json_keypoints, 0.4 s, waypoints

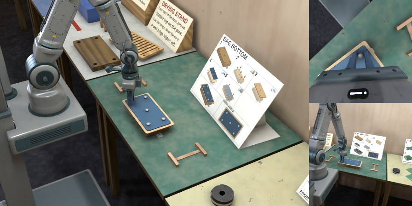R 379 -85 59, 0 0 -100, 56 83 0, 23. Base. Camera -189 -1349 1090, 38 70 -60, 88 -48 0
{"arm": {"points": [379.7, -85.9, 179.4, 367.0, -103.3, 59.3, 391.6, -67.4, 59.4]}, "base": [0.0, 0.0, 0.000]}

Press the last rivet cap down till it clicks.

{"arm": {"points": [380.2, -86.2, 194.2, 367.5, -103.6, 74.2, 392.0, -67.7, 74.2]}}
